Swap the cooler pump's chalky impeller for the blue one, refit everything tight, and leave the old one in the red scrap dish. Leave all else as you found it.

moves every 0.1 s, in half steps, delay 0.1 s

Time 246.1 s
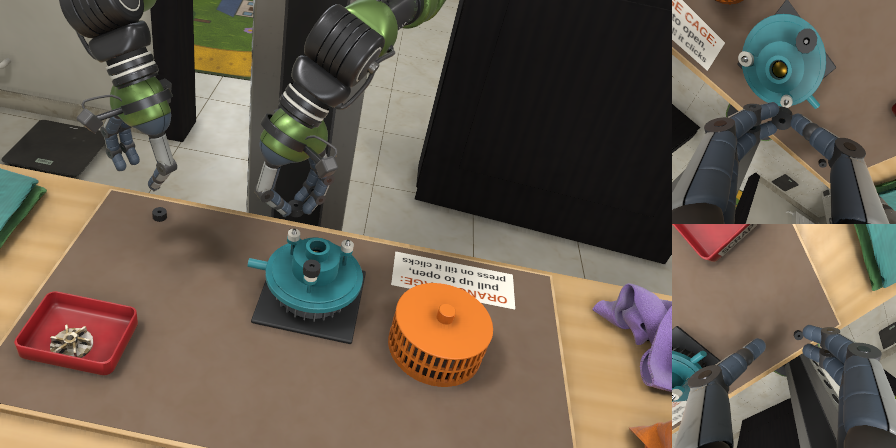C541 R449642433490599507422488561041t500470646i512529647m488528647e459582520 L504642422509599506415510449012t500515645i512486646m488486646e555579500

hold
hold
L503506497
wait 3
R503506499501490503500t500498500i500502500m500502500 L501520496
R502508501503476503500 L501536496
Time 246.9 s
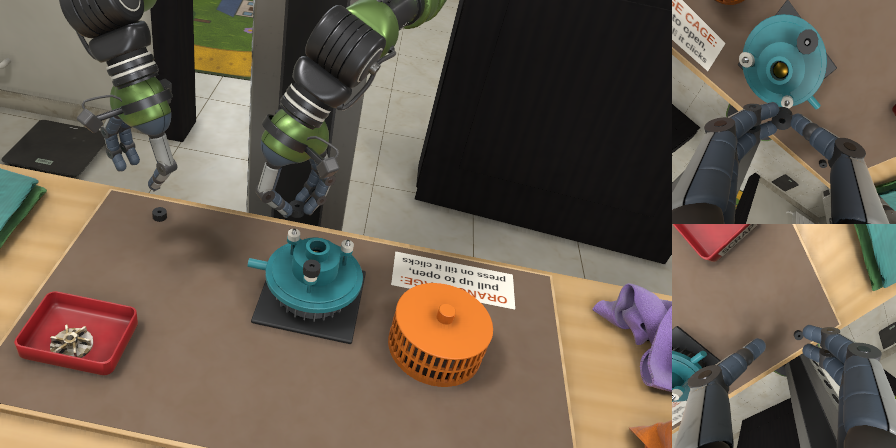C541 R449642433490599507422488561041t500470646i512529647m488528647e459582520 L505642422509599505415510449012t500515645i512486646m488486646e555579500

R503512505504452508500m500502500 L502544494
R502518507505428510500 L502542494
R503524511505406516500 L502534494
R504526514505390518500 L501528496
R505528516500382519500 L501522496
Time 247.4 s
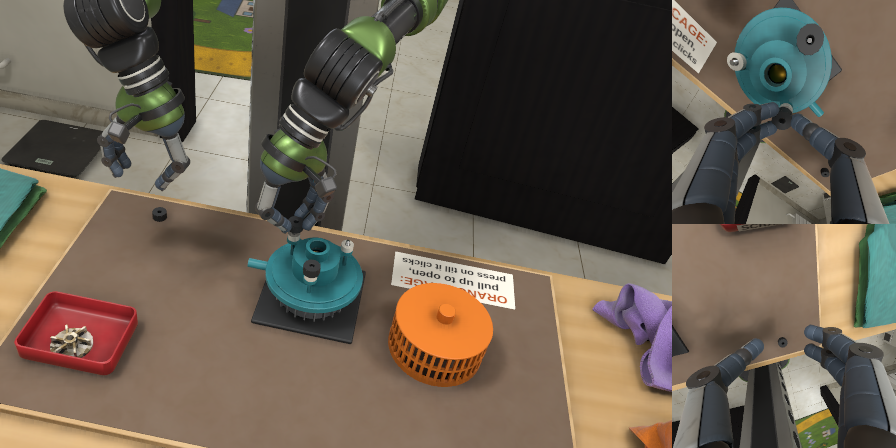C541 R449645435479598502404479516045t500469645i512530647m488530647e458582517 L505650422509599506415510449012t500515645i512486646m488486646e554578499

R505528518499378516500 L501516498498506499500
R502528520496378513500 L501510498500534500500
R502528520494378511500 L501508498500568500500
R501528517493378508500 L500508500501600498500
R501528515494378506500 L502508501500620500500
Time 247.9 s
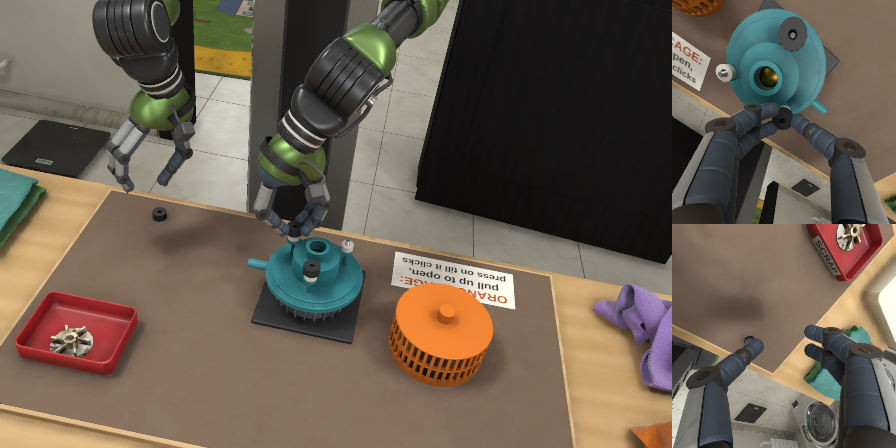C541 R449650439477595476433467434045t500469645i512530647m488530647e458582521 L505651422510599503405510472012t500516645i512486646m488486646e554578497

R501528515499376502500 L502508501502630501500
R500528515504376501500 L502508501502634501500
R500528515508376501500 L502508501503634499500
R500528515508378502500 L503508499503634499500
R500528513511378506500 L504508499503634499500
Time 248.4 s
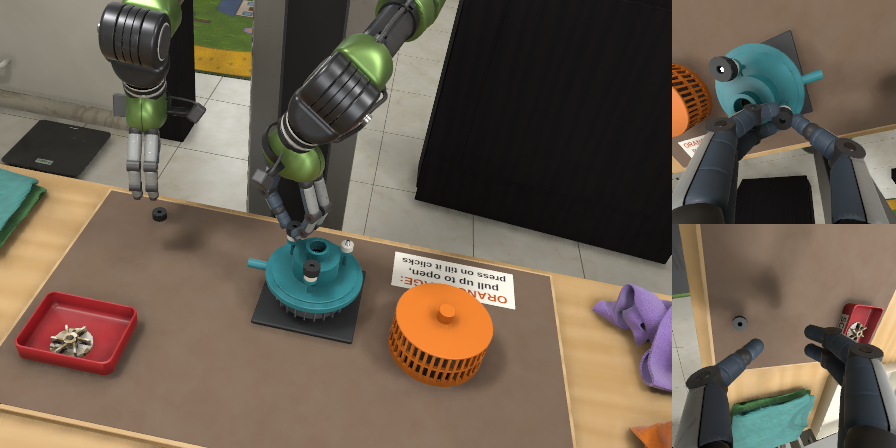C541 R449656443506595468516467407045t500469645i512530647m488530647e459582524 L505651423508599492425512565012t500515645i512486646m488486645e550573487

R502528513514378509500 L505508497503634499500t500492497m500505498
R502528513515376513500 L505508497503634499500
R502526513512376514500 L504508495503634499500
R502526513508378515500 L504508495501632498500
R504528514504378514500 L504508493501632498500
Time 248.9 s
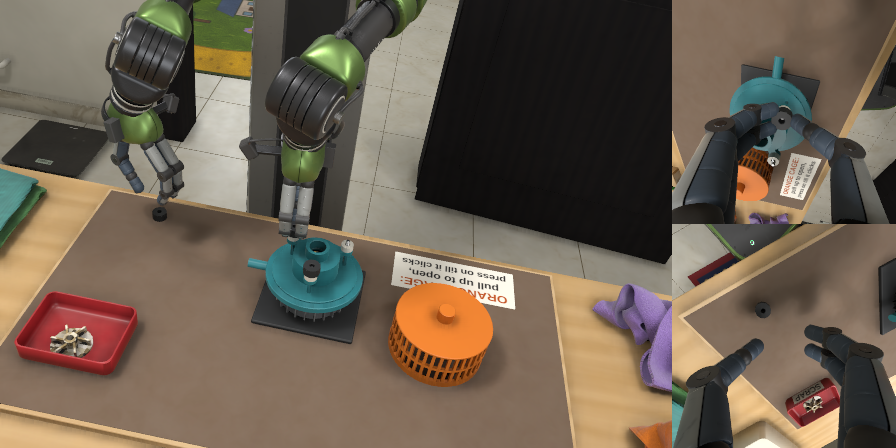C541 R449661447519598491589479459045t500469645i512530647m488530647e458582523 L505652423497599489519511598012t500515645i512486646m488486646e543568479

R504528514500378513500 L504508493501632498500
R504528514499378510500 L504508493501634498500
R504528514497378510500 L502508492501634498500
R504528514496380507500 L502508492499634497500
R502528513496390505500 L502508492498632499500
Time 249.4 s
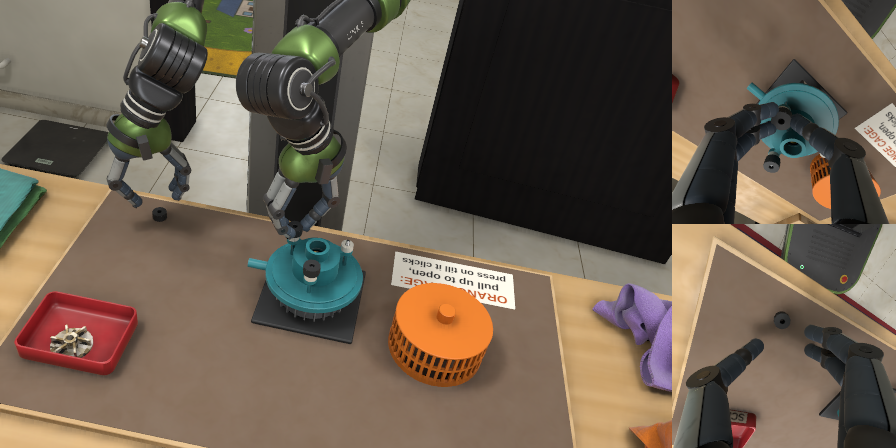C541 R449667451511599507586487549045t500469645i512530647m488530647e457581531 L506652423490599497593511534012t500515644i512486647m488485646e540568482

R501526511495406503500 L500508494498632499500
R502524507495434503500 L500506494500634500500
R501524503497462501500 L500506494498634499500
R502518501 L497508495498634499500
R503514499500494500500 L497508495498634499500
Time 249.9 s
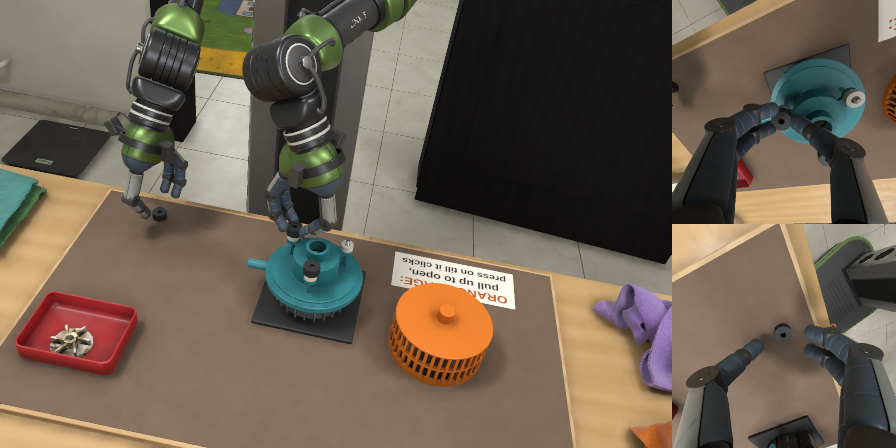C541 R449672453505599509546489588045t500469645i512530647m488530647e458579537 L506652422492599507577511437012t500515644i512486647m488485646e545574492

R503508499500496500500 L497508497500634500500
L499506497499626502500
L499506496497588503500
L501506496497544503500
hold
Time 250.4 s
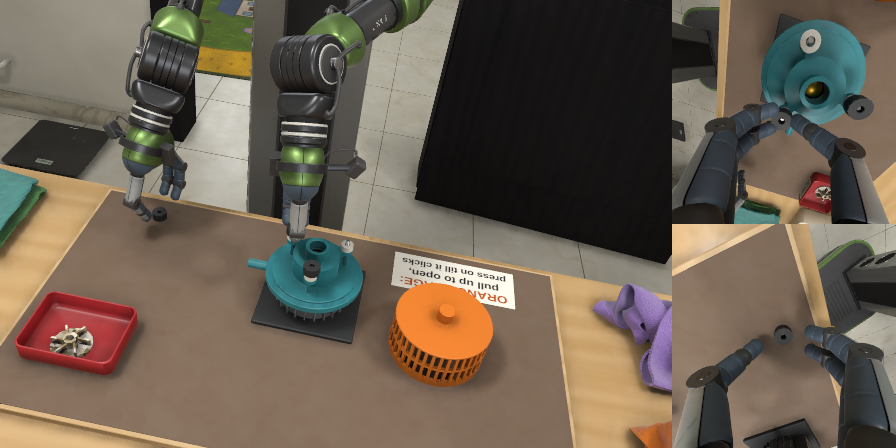C541 R449672453505599509544490589045t500469645i512530647m488530647e459579537 L505652421501599510501510401012t500515644i512486646m488485646e551578499

hold
hold
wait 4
R504504499
Li500506497
hold
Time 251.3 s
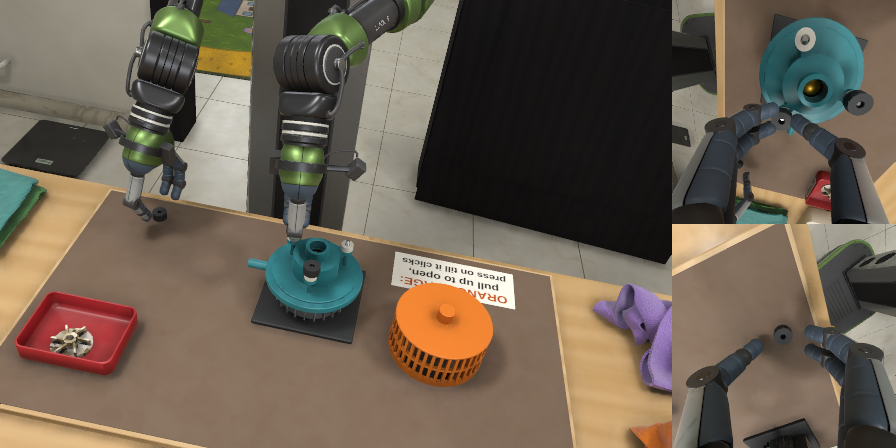C541 R449672453505599509544489589045t500469645i512530647m488530647e459579537 L505652422501600510498510401012t500515644i512486646m488485646e552578500

hold
Lt500495498i500504499m500505499
L503506499502496501500t500498500i500502500m500502500
L503502499502482501500t500501500i500499500m500499500
L503498499502460501500t500502500i500498500m500498500
L503494499502424501500t500503500i500496500m500496500
L503492499501392503500t500503500i500495500m500496500
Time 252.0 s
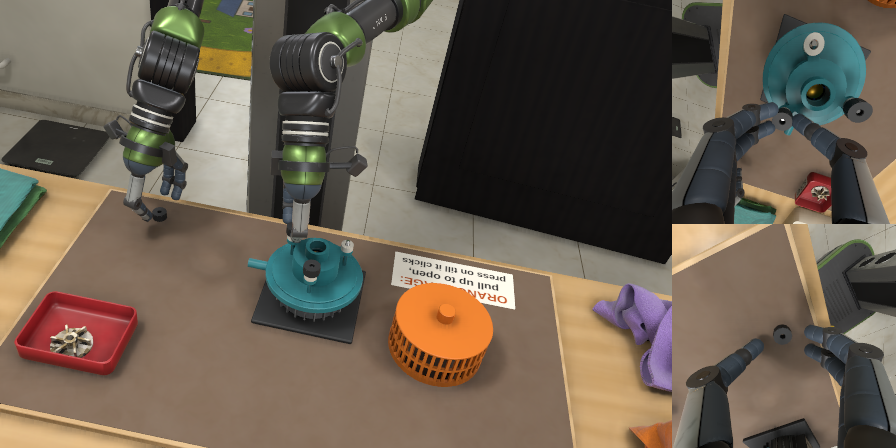C541 R449673453505599509544489589045t500469645i512530647m488530647e459579537 L506651422499599511513511401016t500518645i512485646m488483646e551578499

L501494498501372503500t500503500
L501498496501364503500i500498500m500499500
L501502496502362501500t500502500i500497500m500499500
L501504496501364503500t500502500m500499500
L501506498503364505500
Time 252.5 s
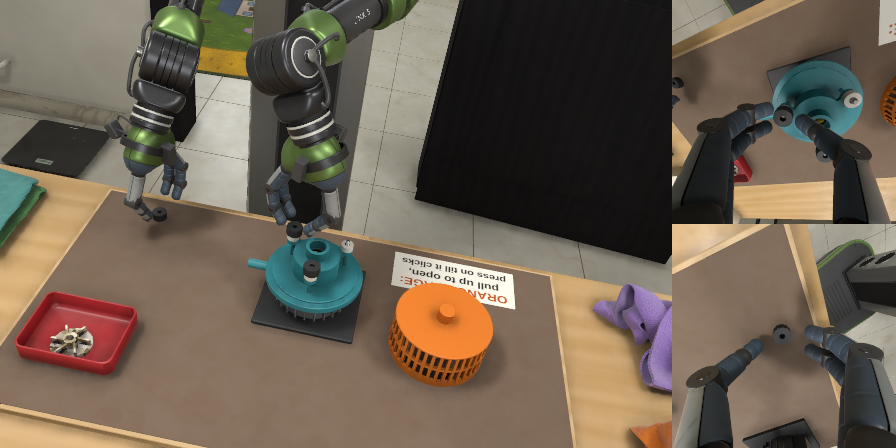C541 R449672453505599509544490589045t500469645i512530647m488530647e459579537 L506649422488599505590513458024t500521645i512480646m488480646e546574492

L501506498503364505500m500499500
L501506498500364506500
L501504498498364506500
L500504500499364504500
L498504499499364502500
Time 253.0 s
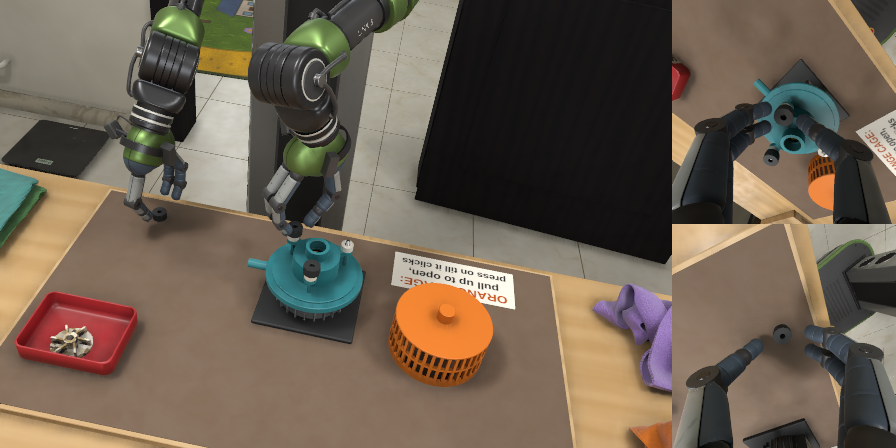C541 R449672453505599509544489589045t500469645i512530647m488530647e459579537 L506650423486598489580518557027t500522645i512479646m488479646e543571485

L497506497502364501500
L497506495502364501500
L497506495504364501500
L497506497506364502500
L497506495507364504500
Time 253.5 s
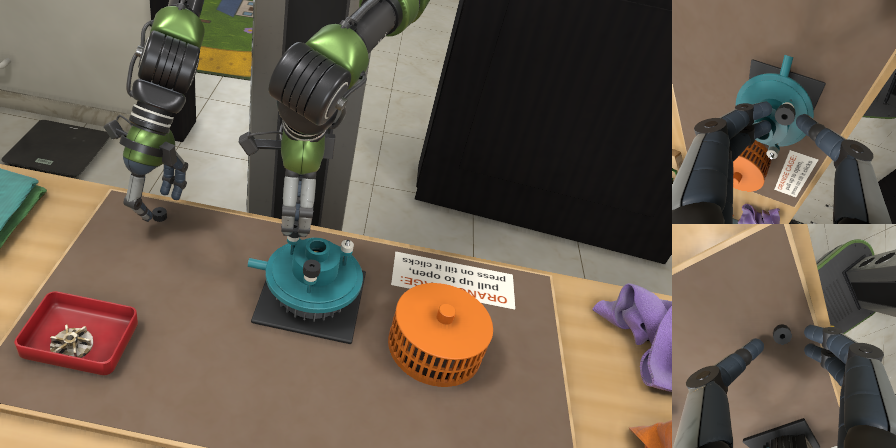C541 R449672453505599509544489589045t500469645i512530647m488530647e459579537 L505650423502598482489518598027t500522645i512478646m488479646e546571484

L497504495507364504500
L500506494506362506500
L500506494504362506500
L500510494502364507500
L500514494501364504500
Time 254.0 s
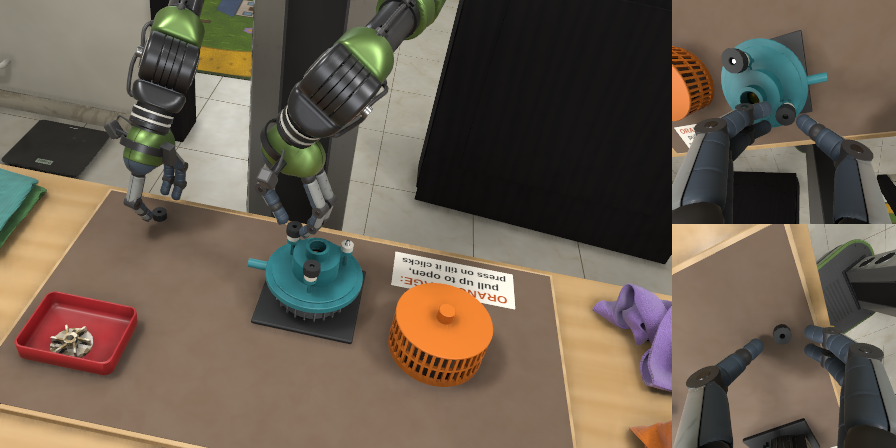C541 R449672453505599509544489589045t500469645i512530647m488530647e459579537 L505649422512599495408513538027t500522645i512478646m488479646e551574489

L500518494499364504500
L499518496499372504500
L497514495497412503500
L497510495497456501500
hold
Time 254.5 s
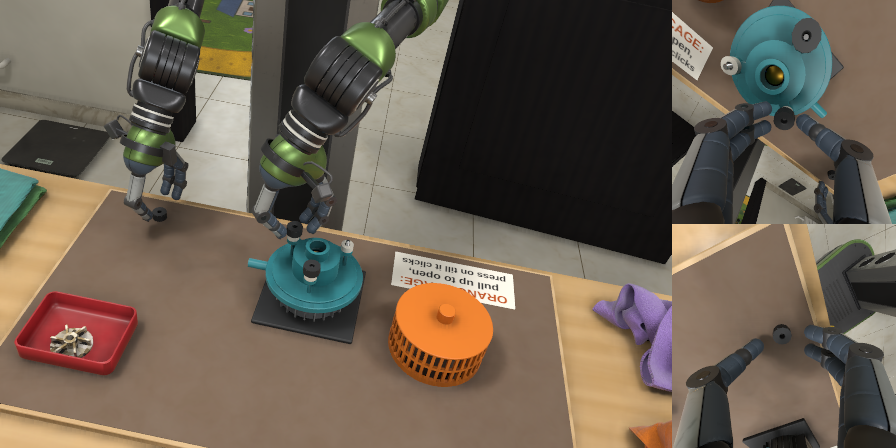C541 R449672453505599509544490589045t500469645i512530647m488530647e459579537 L505652422509599505413510451027t500522645i512478646m488479646e554578498

hold
hold
Lt500497500i500503500m500503500
L501504496502502501500t500489500i500511500m500511500
Lt500498500i500502500m500502500
Li500502500m500501500
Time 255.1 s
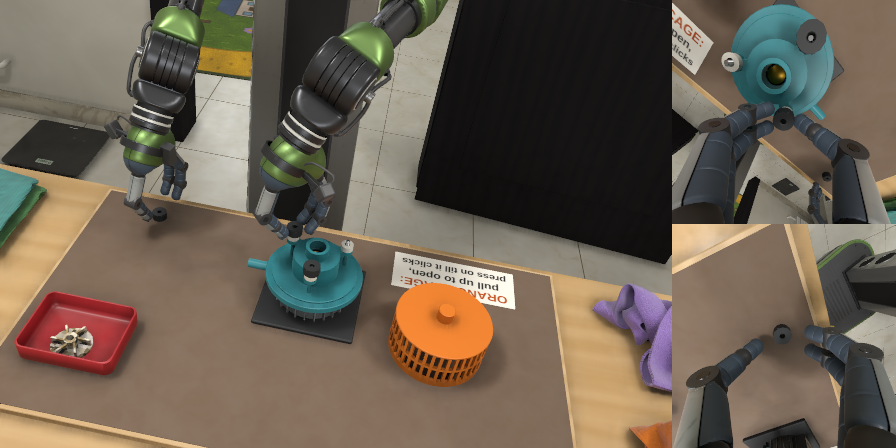C541 R449672453505599509544490589045t500469645i512530647m488530647e459579537 L505652422509599505414510449017t500518646i512484646m488484646e554578499

L501506496500502500500i500505500m500499500
L501506496500506500500i500504500
L501506498500516500500i500505500
L501506498500532500500t500498499i500501499m500501499
L499506497500558500500t500495499i500503499m500504499
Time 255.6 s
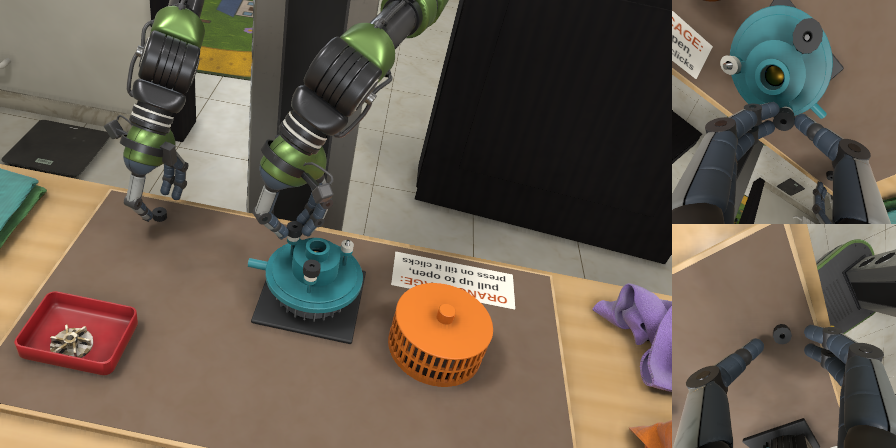C541 R449672453505599509544490589045t500469645i512530647m488530647e459579537 L505652422509599505411510455018t500520645i512486647m488483647e554578498

L499506497502584501500t500496499i500502499m500503499
L500506500503610499500
L500506500502628501500i500503499m500501500
L501506498500638500500t500497499m500501500
L501506498502640501500
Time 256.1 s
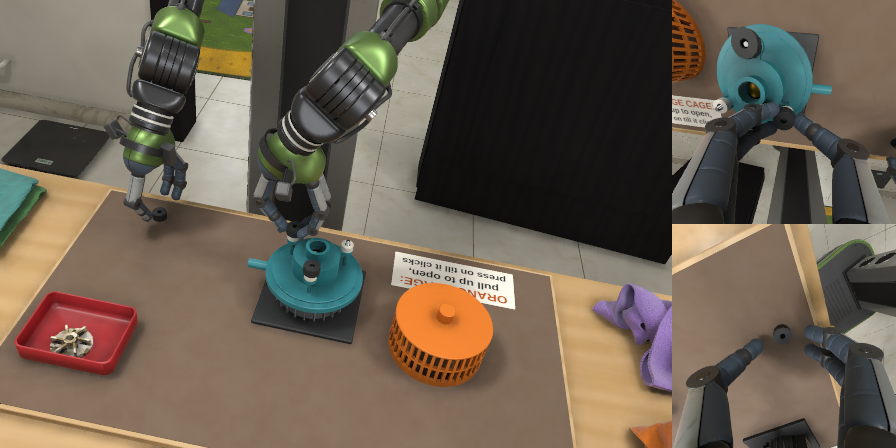C541 R449672453505599509544489589045t500469645i512530647m488530647e459579537 L505652422511599497405511528015t500518645i512486646m488486646e552576492

L501506498502640501500t500496499i500504499m500502500
L501506496502640501500t500495499i500505498m500502499
L501506496502640501500m500503499
L501508496502640501500t500495499i500506498m500503499
L502508494501640498500t500494498m500503499
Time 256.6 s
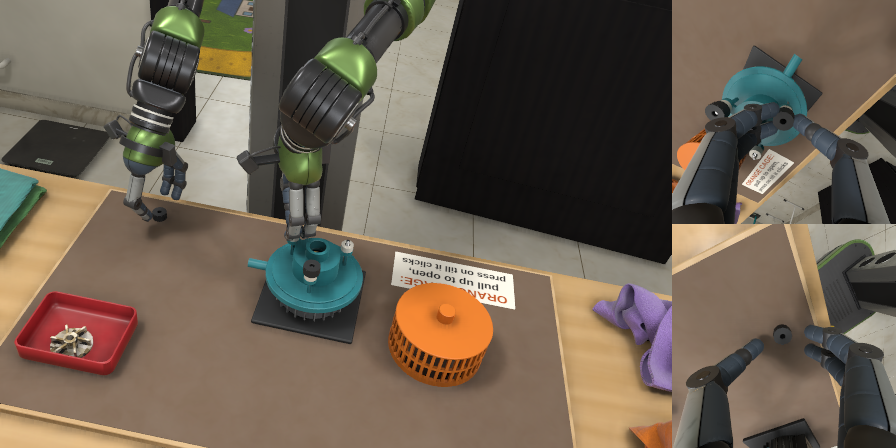C541 R449672453505599509544489589045t500469645i512530647m488530647e459579537 L505652423502599489482512598014t500518645i512487646m488487646e546569481

L502506494501640498500m500504499
L502506494501640498500i500507498
L502506494503640499500
L502506494501640498500
L502506494501640498500t500493498m500505498
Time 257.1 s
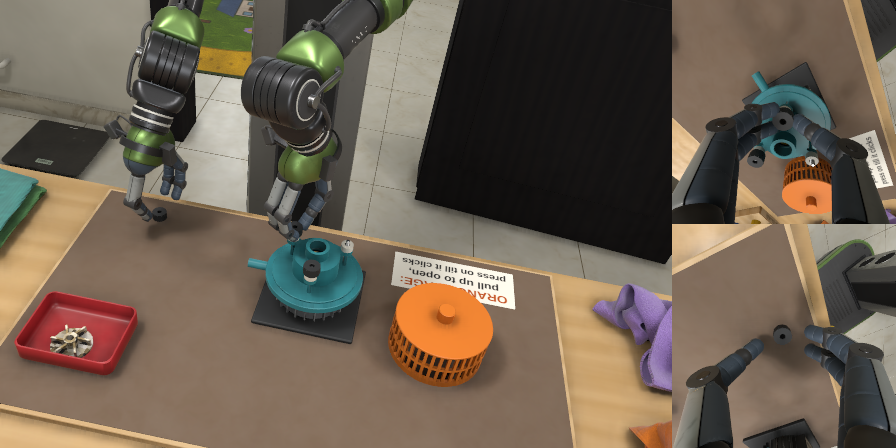C541 R449673453505599509544489589045t500469645i512530647m488530647e459579537 L506652422491599493578511561013t500517645i512487647m488486646e540567479

L504506495501640498500i500508497m500506498
L502506494501640498500
L502506494500640500500
L502506494500640500500
L502506494498640499500
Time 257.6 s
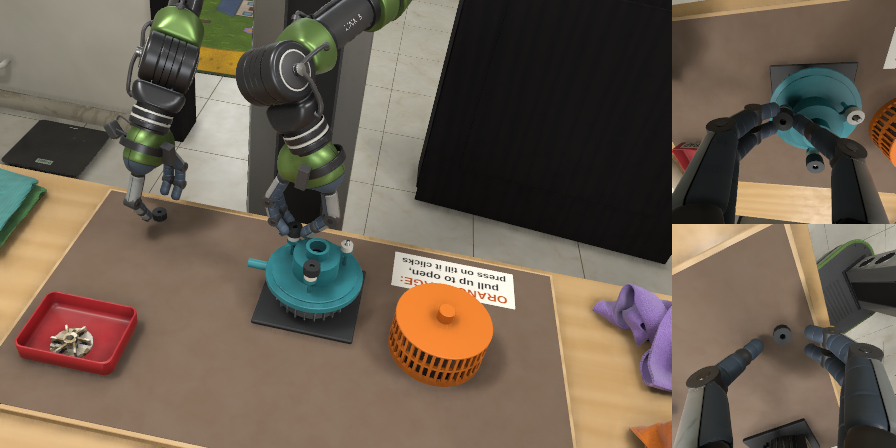C541 R449672453505599509544489589045t500469645i512530647m488530647e459579537 L506652422490599505591511459013t500517645i512487647m488487646e543572489

L499506496497640501500
L499506496499640502500
L499506496499632502500
L501506496497592501500
L501504496497546501500
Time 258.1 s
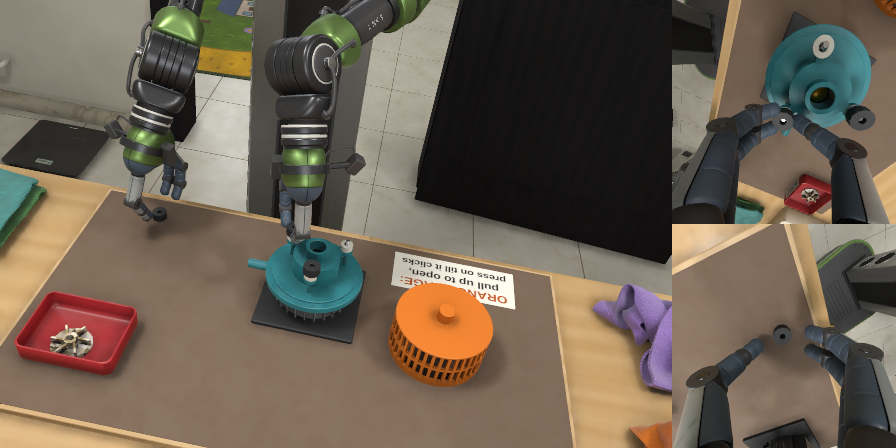C541 R449672453505599509544489589045t500469645i512530647m488530647e459579537 L505652422500599511510511401013t500517645i512487646m488487646e550577498

hold
hold
hold
hold
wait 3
Lt500494498i500506498
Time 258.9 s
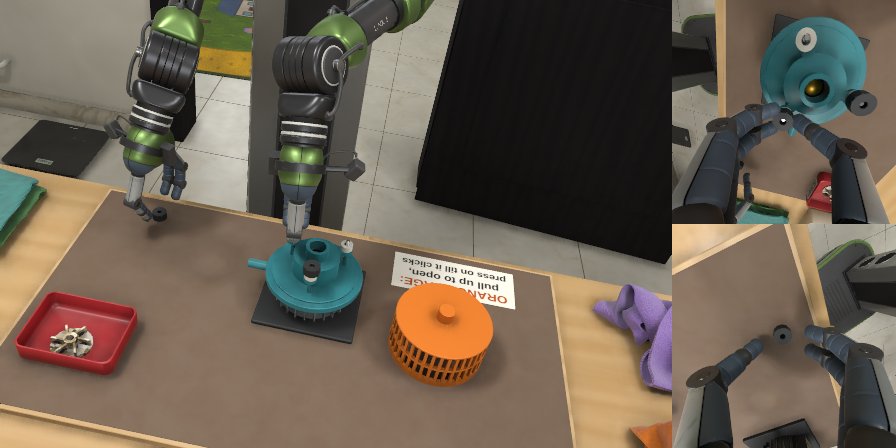C541 R449672453505599509544489589045t500469645i512530647m488530647e459579537 L505652422501599510498510401013t500517645i512487646m488487646e552578500

L501504496501496503500t500497499i500503499m500502499
L504500495501482503500t500501500i500499500m500499500
L504496495501460503500t500502500i500498500m500498500
L503492497502424501500t500503500i500497500m500497500
L503490499502390501500t500504500i500496500m500497500
L501494498501370503500t500505500i500493500m500495500
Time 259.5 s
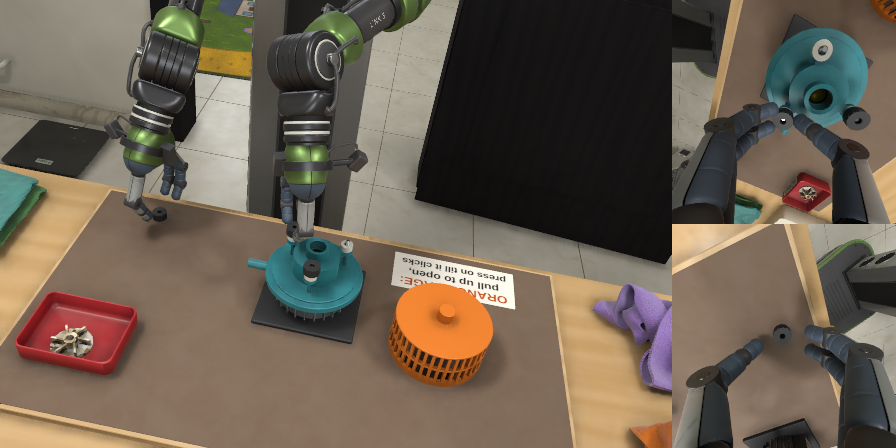C541 R449672453505599509544490589045t500469645i512530647m488530647e459579537 L506651422497599511528511405018t500519645i512485647m488483646e551578499

L501500496501364503500t500502500
L501504496501364503500t500501500
L501506496503364503500
L501506498503364505500i500499500
L501504498503364505500
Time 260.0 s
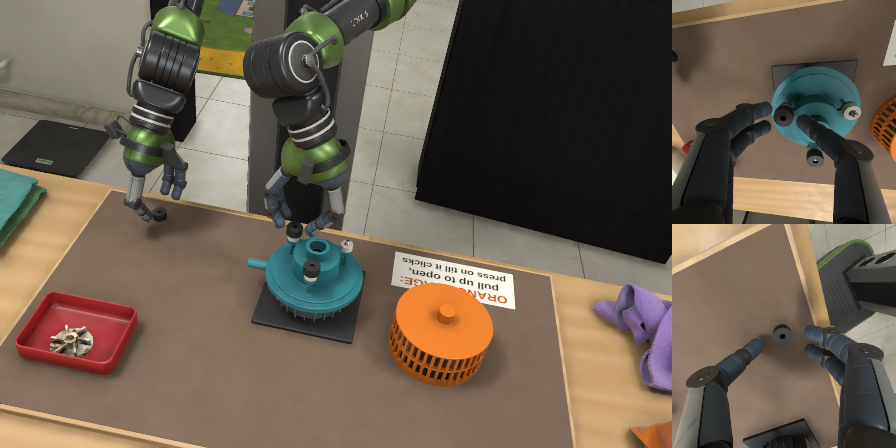C541 R449672453505599509544489589045t500469645i512530647m488530647e459579537 L506650422486599502596514477027t500523645i512479647m488479646e545574491

L500504500500364506500
L500504500498364506500
L500506500499364504500
L499506497499364502500
L497506497502364501500
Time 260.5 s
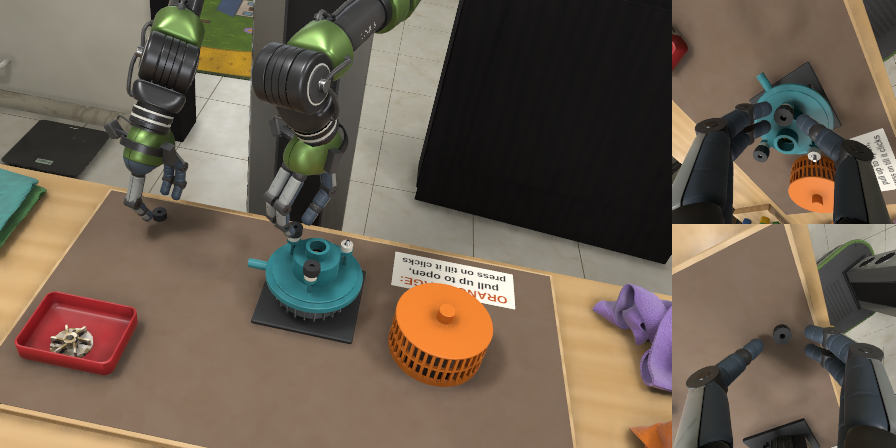C541 R449672453505599509544490589045t500469645i512530647m488530647e459579537 L506650423488598486566519573027t500523645i512478647m488478646e544571485

L497506495502364501500
L497506495504364501500
L497506495506364502500
L497504495507362504500
L498504493507362504500
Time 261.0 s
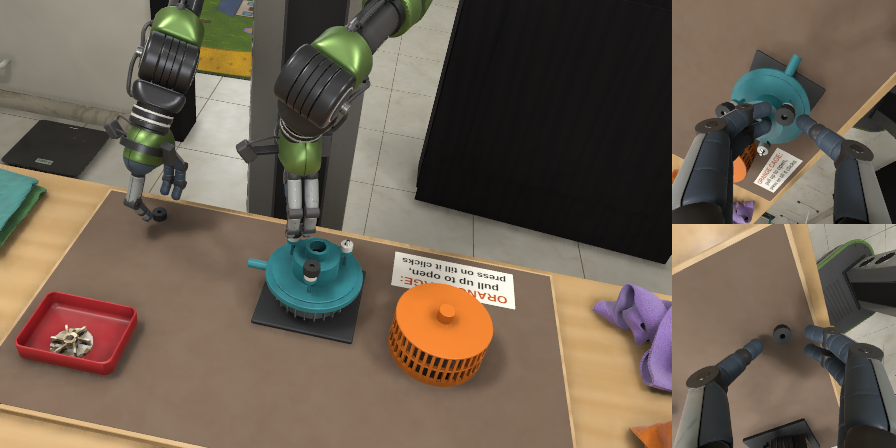C541 R449672453505599509544489589045t500469645i512530647m488530647e459579537 L505650423506599484469517593027t500523645i512478647m488478646e546571484

L499506496506364506500
L500506494504364506500
L500510494502364507500
L500514494500364506500
L500518494499364504500
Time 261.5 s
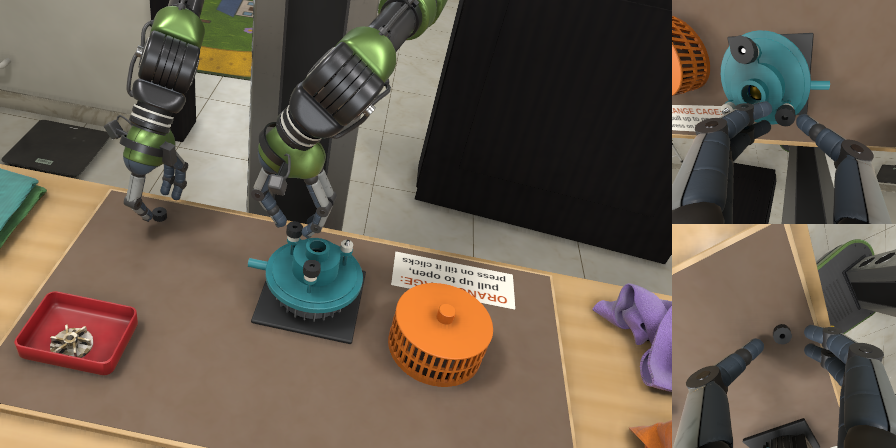C541 R449672453505599509544489589045t500469645i512530647m488530647e459579537 L505650422512599498402512518027t500523645i512478647m488478646e552575491

L500518494499372502500
L497514495499412502500
L497510495499456502500
hold
hold
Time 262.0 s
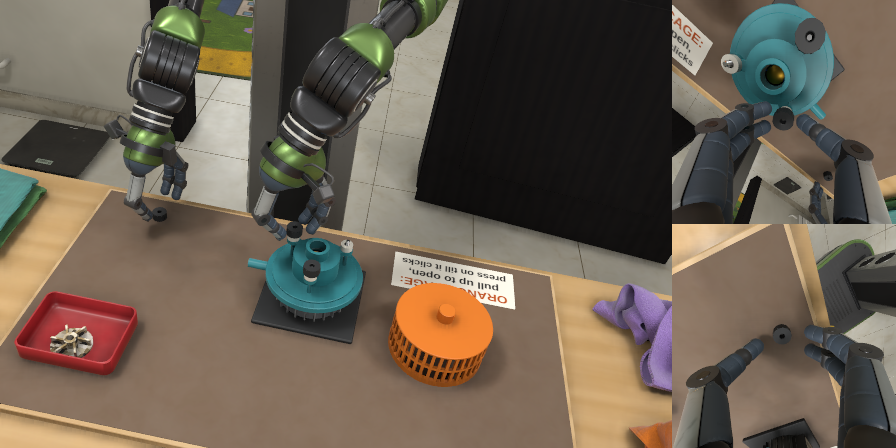C541 R449672453505599509544490589045t500469645i512530647m488530647e459579537 L505652422509599506414511450027t500523645i512478647m488478646e554578498

hold
Lt500497500i500504500m500504500
L501506498498502499500t500489500i500511500m500511500
Lt500498500i500502500m500502500
L501506496500502500500i500502500m500502500
Lt500499500i500501500m500501500
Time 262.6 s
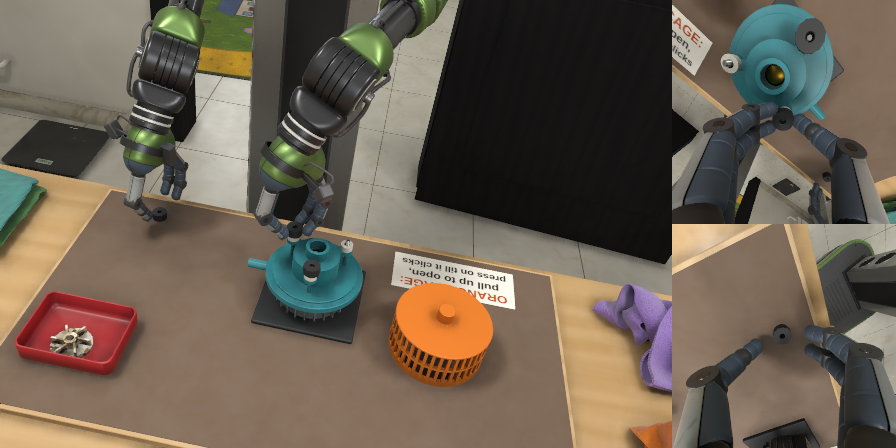C541 R449672453505599509544490589045t500469645i512530647m488530647e459579537 L505652422509599505414510450018t500519645i512484647m488484647e554578498

L501504496500506500500t500494499i500505499m500505499
L501504496500516500500t500490497i500508498m500507498
L501506498500532500500t500489496i500508497m500508497
L501506498500558500500
L500506500500584500500
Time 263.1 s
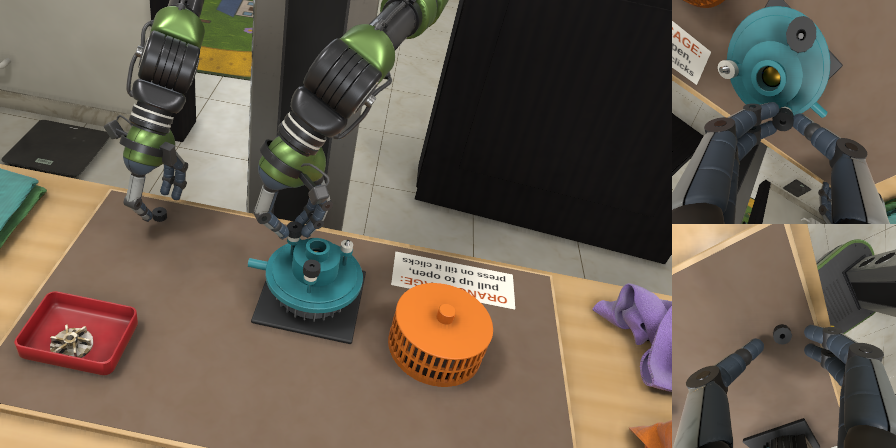C541 R449672453505599509544489589045t500469645i512530647m488530647e459579537 L505652422510599504408511462014t500517645i512486646m488486646e554578498

L502506501502610501500m500506498
L502506501502628501500
L503506499502638501500
L503506499502640501500
L503506499503640499500
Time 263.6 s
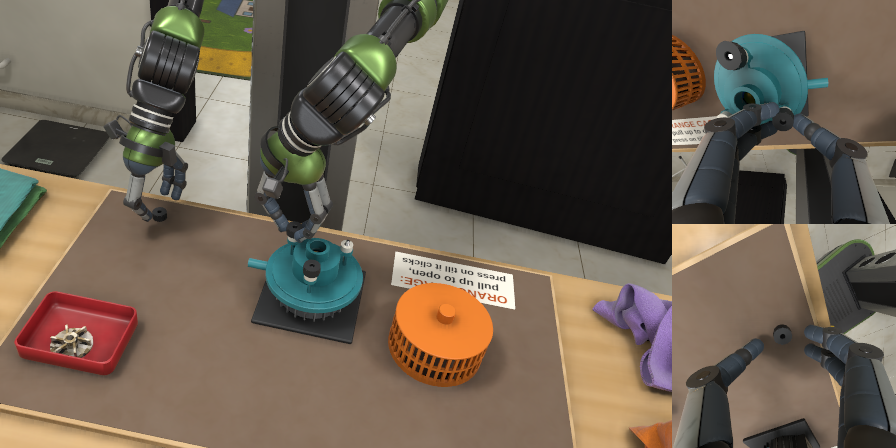C541 R449672453505599509544489589045t500469645i512530647m488530647e459579537 L505652422509599494413511548014t500517645i512486646m488486646e551575489

L503506497503642499500
L503506497501640498500
L504506495503640499500
L504506495501640498500
L502506494503640499500
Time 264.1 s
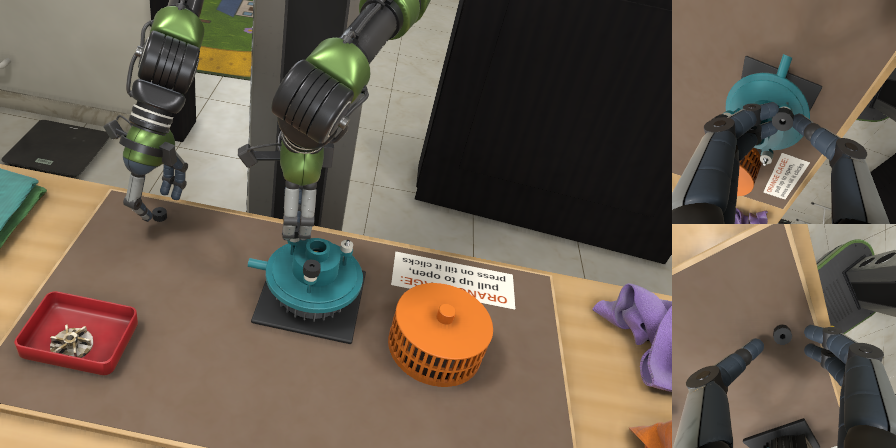C541 R449672453505599509544489589045t500469645i512530647m488530647e459579537 L505652423499599489503512599013t500517645i512486646m488487646e544568479

L502506494501640498500
L502506492501640498500
L502506492501640498500
L502506492501640498500
L502506494501640498500
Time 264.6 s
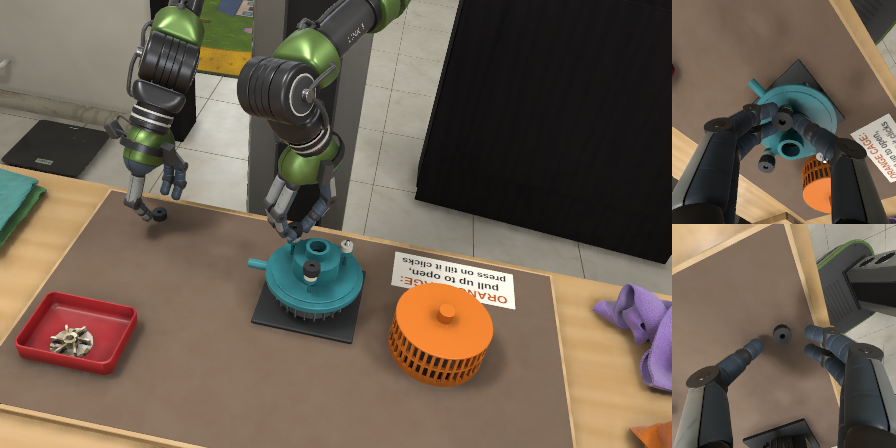C541 R449672453505599509544489589045t500469645i512530647m488530647e459579537 L506652422490599495589511543013t500516645i512486646m488487646e540567480

L500506494501640498500
L500504494501640498500
L500504494500640500500
L499506496500640500500
L499506496498640499500
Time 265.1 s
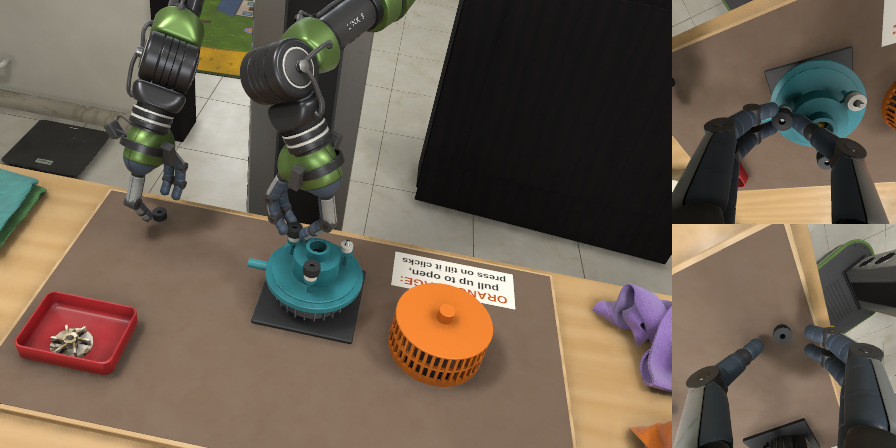C541 R449672453505599509544489589045t500469645i512530647m488530647e459579537 L506653422491599507580511441013t500516645i512486646m488487646e544573491

L499506497497640501500
L499504497499632502500
L499504496499592502500
L501504496499546502500
hold
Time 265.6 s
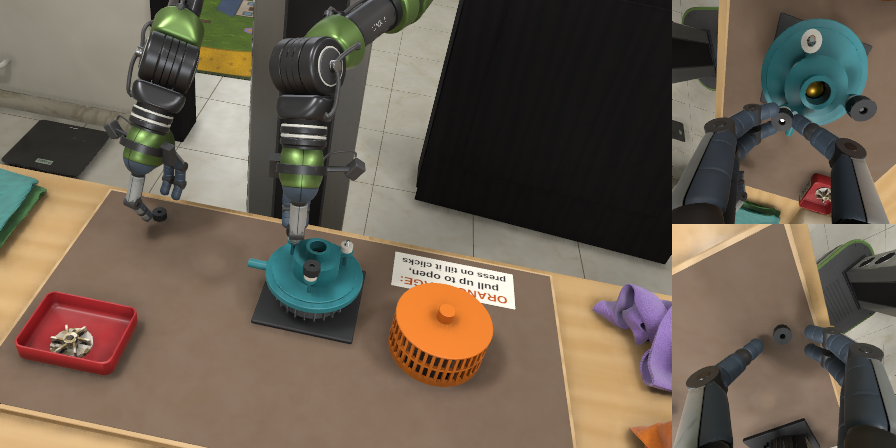C541 R449672453505599509544489589045t500469645i512530647m488530647e459579537 L505653422501599511501511401012t500516645i512486646m488486646e551578499

hold
hold
hold
hold
hold
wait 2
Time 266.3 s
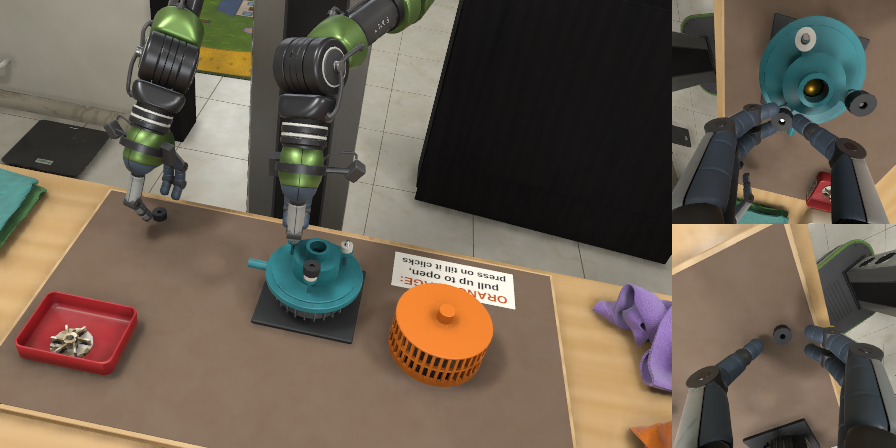C541 R449672453505599509544489589045t500469645i512530647m488530647e459579537 L505652422501599510497510401012t500516645i512486646m488486646e552578500

hold
hold
hold
hold
hold
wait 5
